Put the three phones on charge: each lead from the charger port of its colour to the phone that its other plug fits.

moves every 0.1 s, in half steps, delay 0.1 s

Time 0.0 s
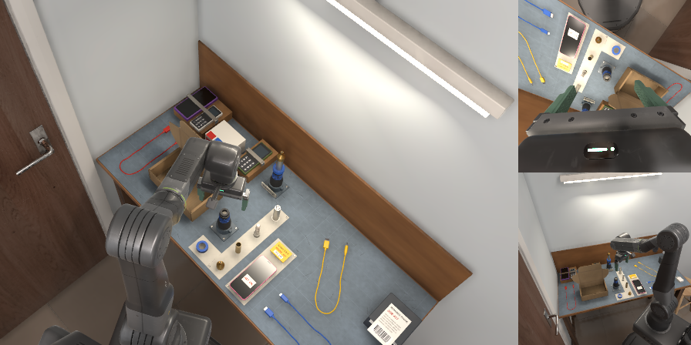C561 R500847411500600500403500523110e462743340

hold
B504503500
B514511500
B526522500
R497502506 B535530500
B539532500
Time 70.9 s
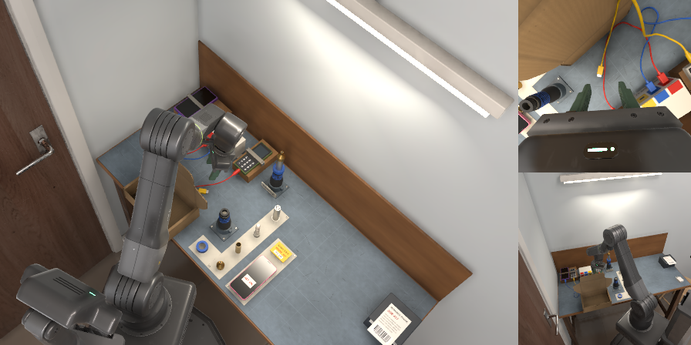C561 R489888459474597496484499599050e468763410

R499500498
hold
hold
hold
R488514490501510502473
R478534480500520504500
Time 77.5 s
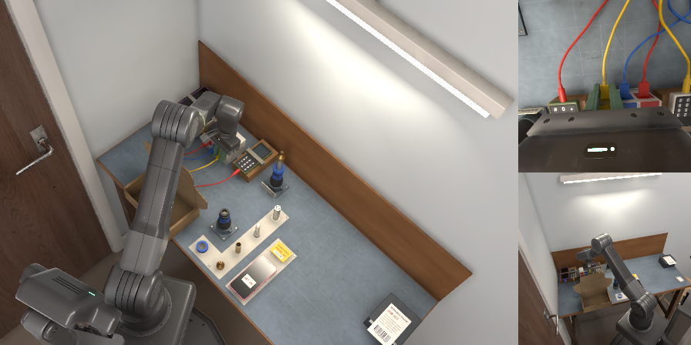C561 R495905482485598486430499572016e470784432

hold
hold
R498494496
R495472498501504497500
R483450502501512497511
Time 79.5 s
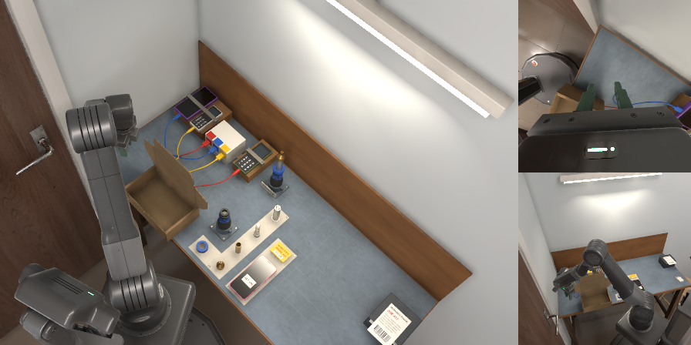C561 R420890472495600502528500596036e426760408

R549490379498540496500
R556490380498540496500
R557490381495538496500
R553494390495536496500
R544502404496532497500
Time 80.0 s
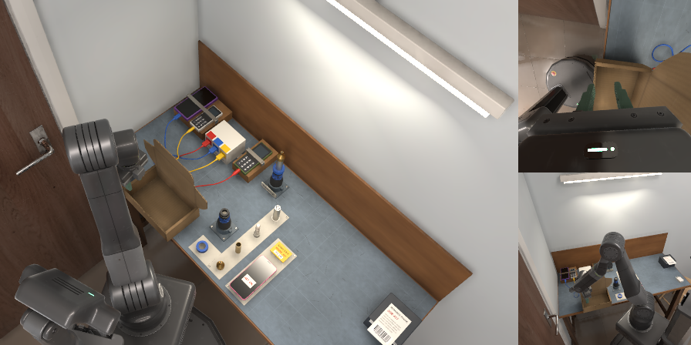C561 R433888440499600501561500579036e433750389

R530516437499520498500
R514526470499510498500
R504520491
hold
hold
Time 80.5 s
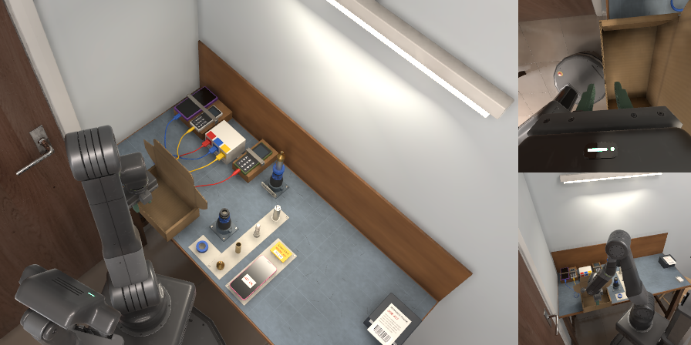C561 R438892429500600500571500570036e433750389

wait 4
R501500502
hold
hold
hold
R499518498500500500497
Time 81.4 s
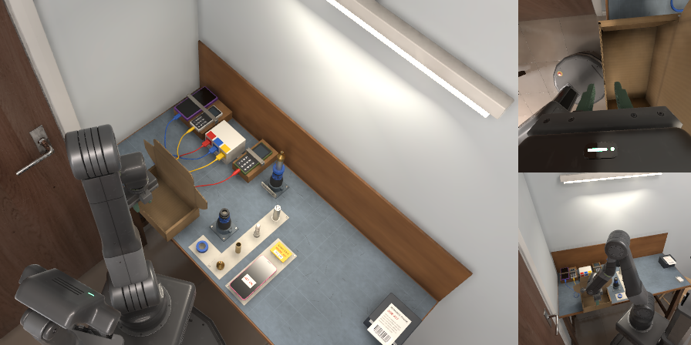C561 R438892429500600500571500570036e433750389

R499540498500502500500
R498554501
R498556501500502500497
R500546500
R502530499500500500497
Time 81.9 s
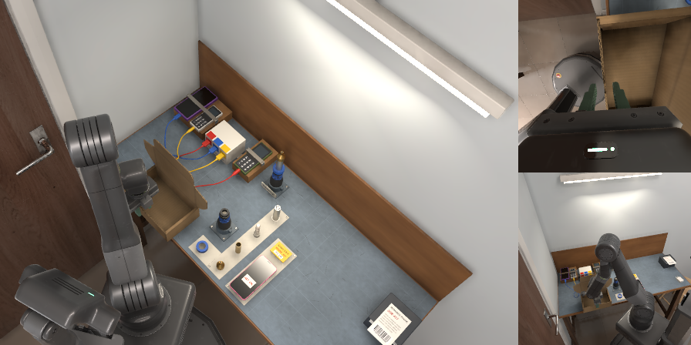C561 R437903429500600500572500569030e428757403

R501514497
R501506497
hold
hold
R502498499500500500497
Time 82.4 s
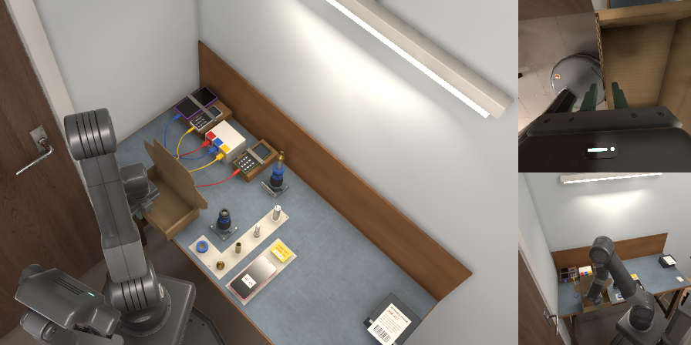C561 R438907429500600500572500569027e427759406

hold
R500500500500500500497
hold
R499498498500500500497
R501498497
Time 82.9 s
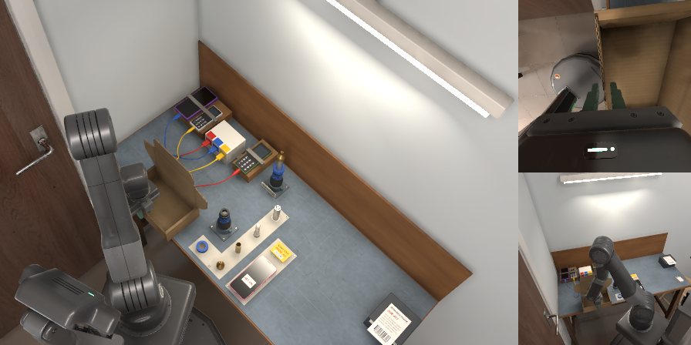C561 R438907429500600500572500569018e427759406

R501500497501500502497
R502500499
R502498499500500500497
hold
R499500498500500500497
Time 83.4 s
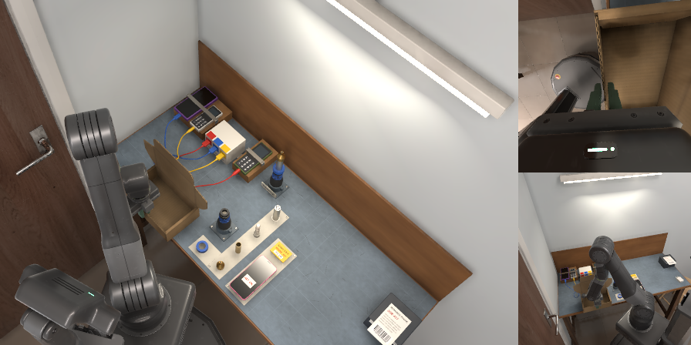C561 R438907429500600500572500569012e428759406

hold
R502500499500500500497
R502498499
hold
hold
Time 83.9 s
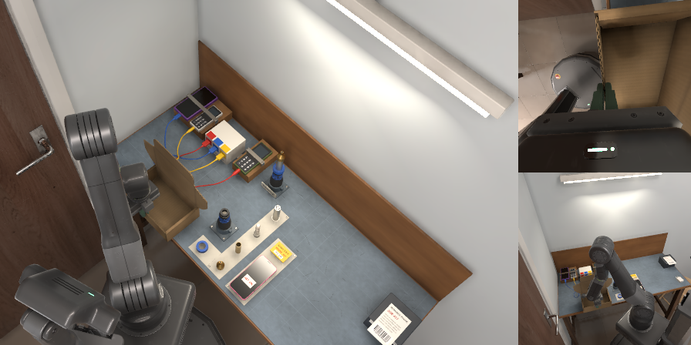C561 R438907429500600500572500569003e428759406

R512498510
R526498523
R537500532
R544500536
R547498541
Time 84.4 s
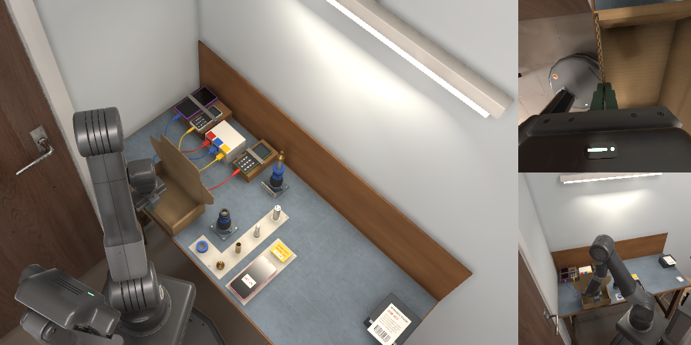C561 R445907436500600500572500569003e433760409

R547498541
R543498538
R538498534
R532498526
R523498517
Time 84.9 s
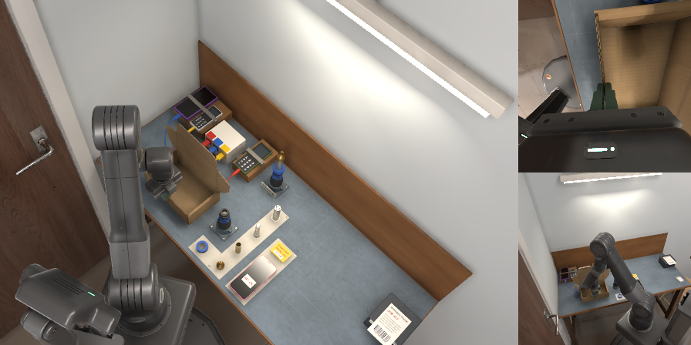C561 R455906446500600499572501569003e441762413

R511498508
hold
hold
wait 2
R502500499502500499521
hold
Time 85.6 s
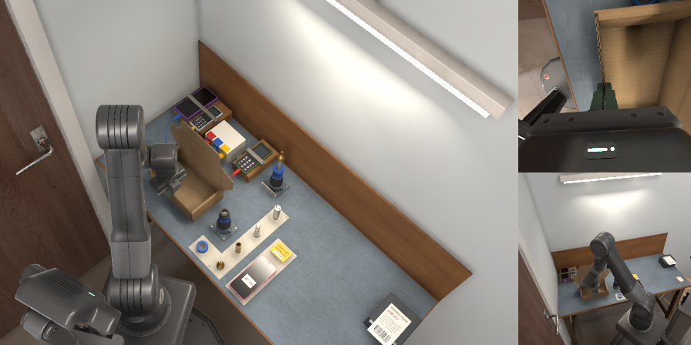C561 R457906447500600500572500569003e442763414

hold
R499498498500500500500
hold
hold
R501484497
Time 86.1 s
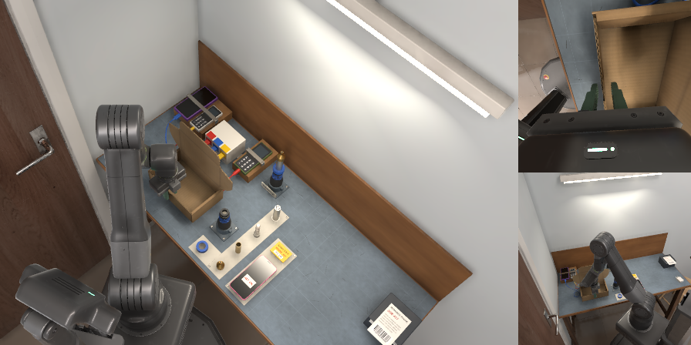C561 R457906447500600500572500569024e442763414

R501460497
R496430493500500500540
R488402486500500500540
R480390479500500500540
R475396475500500500540
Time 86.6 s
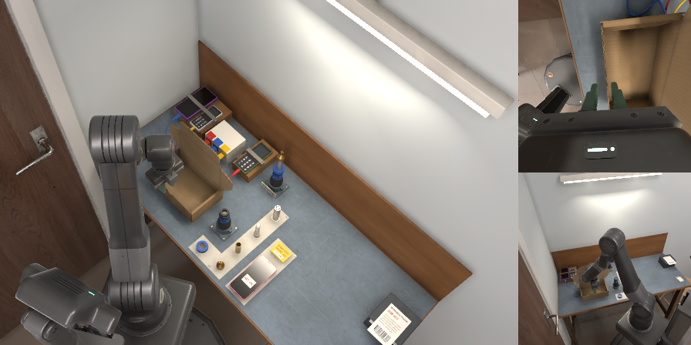C561 R454886444500600500572500569025e442751394

R477418478500500500540
R483444482500500500533
R490468490
hold
R500498500
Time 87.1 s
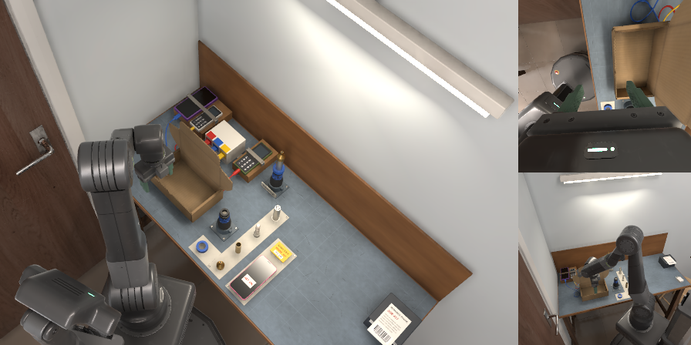C561 R450873440500600500572500569080e441746379

hold
hold
hold
hold
hold
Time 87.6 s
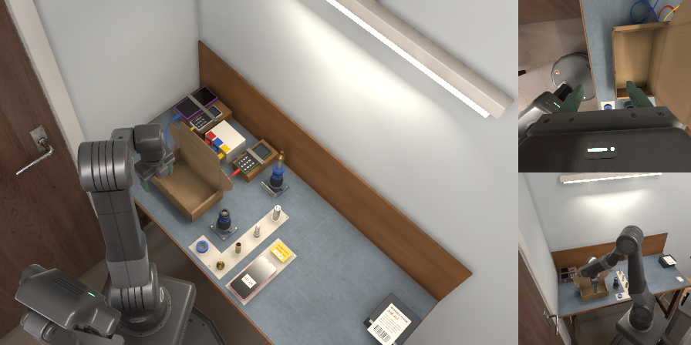C561 R450873441500600500572500569080e441746379

hold
hold
hold
hold
hold
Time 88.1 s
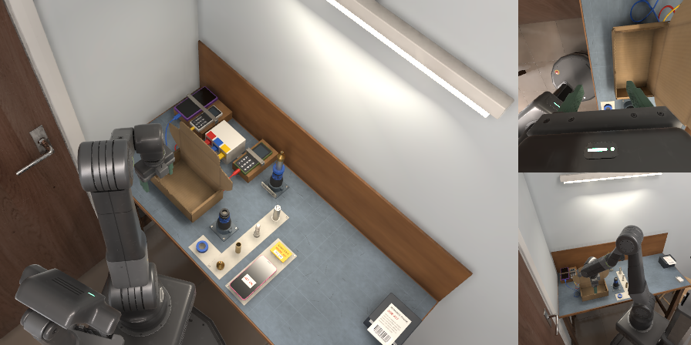C561 R450873441500600500572500569080e441746379

done
